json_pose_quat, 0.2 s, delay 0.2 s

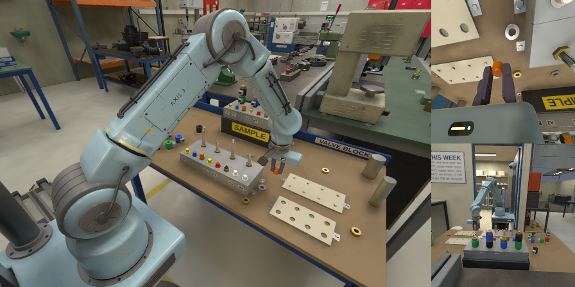R 567 -188 100, 1 0 -100, -4 100 0, 18. Base. Camera -3 -343 572, 67 50 -55, 60 -80 0
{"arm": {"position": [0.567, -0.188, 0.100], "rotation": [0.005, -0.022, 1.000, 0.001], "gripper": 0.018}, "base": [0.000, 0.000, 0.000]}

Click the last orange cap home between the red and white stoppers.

{"arm": {"position": [0.521, -0.075, 0.115], "rotation": [0.002, -0.013, 1.000, 0.002], "gripper": 0.000}}
